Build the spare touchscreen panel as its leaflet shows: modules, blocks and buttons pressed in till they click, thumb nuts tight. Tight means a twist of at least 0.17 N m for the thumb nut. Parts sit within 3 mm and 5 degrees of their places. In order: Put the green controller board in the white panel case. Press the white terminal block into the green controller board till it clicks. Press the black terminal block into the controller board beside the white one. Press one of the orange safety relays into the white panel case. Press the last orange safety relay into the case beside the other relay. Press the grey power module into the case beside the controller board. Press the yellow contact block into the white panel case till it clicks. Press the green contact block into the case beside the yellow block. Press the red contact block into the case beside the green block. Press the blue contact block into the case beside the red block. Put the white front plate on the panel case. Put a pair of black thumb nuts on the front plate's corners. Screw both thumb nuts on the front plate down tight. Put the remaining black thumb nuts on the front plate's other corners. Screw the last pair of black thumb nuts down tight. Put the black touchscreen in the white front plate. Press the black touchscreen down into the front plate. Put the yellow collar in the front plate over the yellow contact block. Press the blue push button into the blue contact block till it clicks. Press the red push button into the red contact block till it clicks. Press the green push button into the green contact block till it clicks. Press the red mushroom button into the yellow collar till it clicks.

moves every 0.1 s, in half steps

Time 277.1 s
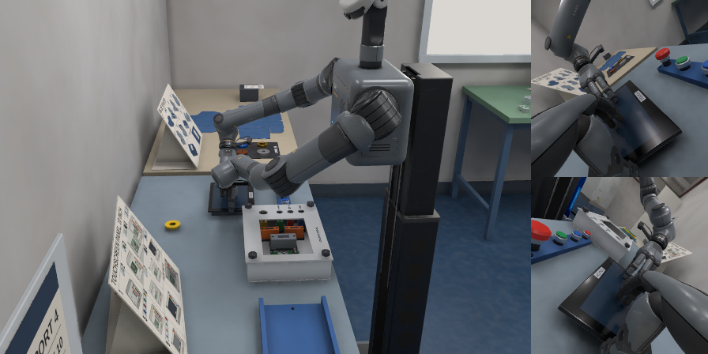C524 R471724732501598480505480402070t516500623i527587624m506587624r487540566e538638747 L470722692499598520505520402070t517499623i527413624m506413624r487460567e513650587

Rt501508500 Lt500494501
Rt501510500 L501498507t500492501
R499496493t501511500 L501496504t500490501
R501490492t501512501 L500490503t500488501
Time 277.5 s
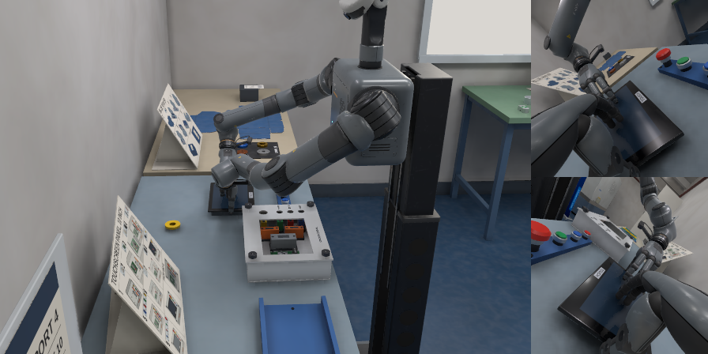C524 R471724732501598480505480402069t516501623i527587624m506587624r487540566e538638747 L470721692499598519505520402072t517501623i527413624m506413624r487460567e513650588

R501480492t501513500e502484509 L500482503t500486501
R499472493t501514500 L501472504t500485500
R499466493500500500500t501515500 L504464505t500484500
R500468497t501508500 L502468499t500496500
